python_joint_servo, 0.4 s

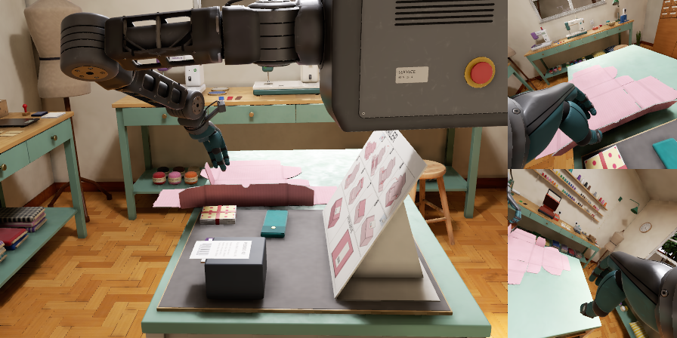R joints 58 45 -46 79 97 -57 -39, 672 -214 1129, 20 28 -94, 54 77 34, 47, tips 16 16 125, 21 78 126, 4 78 125, -13 78 122. L joints 93 92 -122 117 72 -26 35, 440 365 957, -5 -31 -95, -100 6 4, 32, tips 15 -24 124, 21 -70 126, 4 -71 126, -12 -71 122. Torso joints 441. Base. Camera -878 301 1362, 95 -1 -31, -2 -100 -3
right.servo_j([1.018, 0.781, -0.805, 1.376, 1.689, -0.991, -0.686])
right.gripper.move(0.047)
right.move_thumb(0.016, 0.016, 0.125)
right.move_index(0.021, 0.078, 0.126)
right.move_middle(0.004, 0.078, 0.125)
right.move_ring(-0.013, 0.078, 0.122)
left.servo_j([1.615, 1.599, -2.121, 2.049, 1.264, -0.452, 0.602])
left.gripper.move(0.032)
left.move_thumb(0.015, -0.024, 0.124)
left.move_index(0.021, -0.070, 0.126)
left.move_middle(0.004, -0.071, 0.126)
left.move_ring(-0.012, -0.071, 0.122)
torso.move(0.441)
base.move(0.000, 0.000, 0.000)

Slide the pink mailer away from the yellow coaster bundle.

right.servo_j([1.017, 0.781, -0.805, 1.378, 1.688, -0.989, -0.685])
right.move_ring(-0.013, 0.079, 0.122)
left.servo_j([1.616, 1.599, -2.120, 2.047, 1.270, -0.455, 0.596])
left.move_thumb(0.015, -0.023, 0.124)
base.move(-0.002, -0.022, 0.019)
